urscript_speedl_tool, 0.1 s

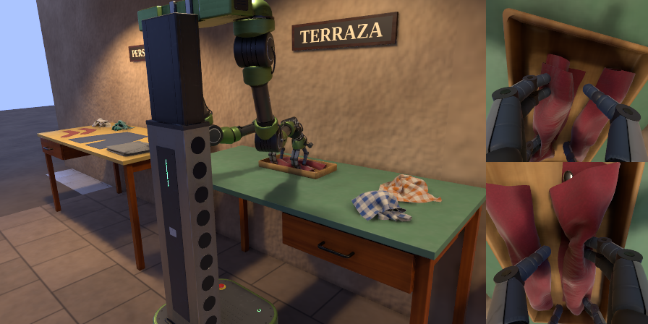R 283 518 1822, 5 100 5, -70 7 -71, 49, tips 0 -33 145, 12 33 146, -12 32 147. L 174 517 1930, 4 100 6, 61 -7 79, 48, tips 0 33 145, 12 -32 146, -12 -32 146. Base. Camera 1355, -1 26 96, 100 4 0

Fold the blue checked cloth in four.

speedl(in_tool([0.000, -0.019, 0.002, 0.00, 0.00, 0.00]), a=5) # right
rq_move(156) # right
set_thumb([0.000, 0.000, 0.000]) # right
set_index([0.000, 0.000, 0.000]) # right
set_middle([0.000, 0.000, 0.000]) # right
speedl(in_tool([-0.009, 0.009, -0.001, 0.00, 0.00, 0.00]), a=5) # left
rq_move(157) # left
set_thumb([0.000, 0.000, 0.000]) # left
set_index([0.000, 0.000, 0.000]) # left
set_middle([0.000, 0.000, 0.000]) # left
set_base([0.000, 0.000, 0.00])
